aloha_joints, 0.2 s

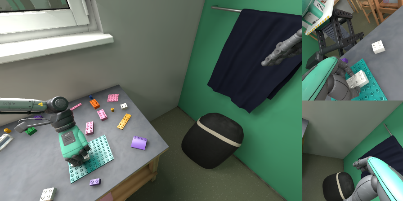R joints 65 110 -18 129 104 -76 32, 396 -339 377, 0 0 -100, 100 0 0, 96, tips 15 -12 123, 21 106 124, 4 106 125, -13 107 122, -28 104 102. L joints -54 130 32 103 -44 69 49, 371 254 31, -1 0 -100, 88 47 -1, 14, tips 16 -27 124, 15 -68 125, 6 -45 63, -10 -42 56, -22 -42 51. Torso joints 170. Base. Head -4 32. Camera 185 -7 515, 71 -6 -70, -7 -100 2
[-0.934, 2.267, 0.555, 1.797, -0.761, 1.198, 0.861, 0.15, 0.016, -0.027, 0.124, 0.015, -0.068, 0.125, 0.006, -0.045, 0.063, -0.010, -0.042, 0.056, -0.022, -0.042, 0.051, 1.126, 1.923, -0.322, 2.259, 1.811, -1.323, 0.558, 1.00, 0.015, -0.012, 0.123, 0.021, 0.106, 0.124, 0.004, 0.106, 0.125, -0.013, 0.107, 0.122, -0.028, 0.104, 0.102, 0.170, 0.000, 0.000, 0.000, -0.071, 0.557]

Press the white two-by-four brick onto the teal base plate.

[-0.946, 2.273, 0.557, 1.789, -0.760, 1.191, 0.855, 0.00, 0.020, -0.064, 0.108, 0.021, -0.032, 0.108, 0.006, -0.045, 0.064, -0.010, -0.043, 0.056, -0.021, -0.041, 0.052, 1.123, 1.921, -0.320, 2.258, 1.809, -1.324, 0.559, 1.00, 0.015, -0.012, 0.123, 0.021, 0.106, 0.124, 0.004, 0.106, 0.125, -0.013, 0.107, 0.122, -0.028, 0.104, 0.102, 0.170, 0.000, 0.000, 0.000, -0.071, 0.557]
